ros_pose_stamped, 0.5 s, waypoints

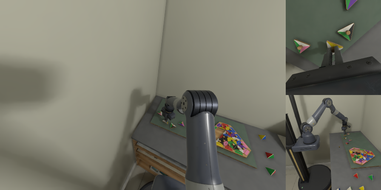R 542 228 62, -1 -1 -100, -53 -85 1, 10. Base. Camera 17 192 768, 68 33 -66, 44 -90 0
pose: {position: {x: 0.5419, y: 0.2281, z: 0.0618}, orientation: {x: 0.961, y: -0.277, z: -0.003, w: 0.003}}
gripper: {position: 0.0103}
base: {forward: 0.0000, left: 0.0000, turn_left: 0.000}

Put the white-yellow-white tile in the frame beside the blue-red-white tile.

pose: {position: {x: 0.5940, y: 0.0519, z: 0.0891}, orientation: {x: 1.000, y: -0.030, z: -0.004, w: 0.001}}
gripper: {position: 0.0000}
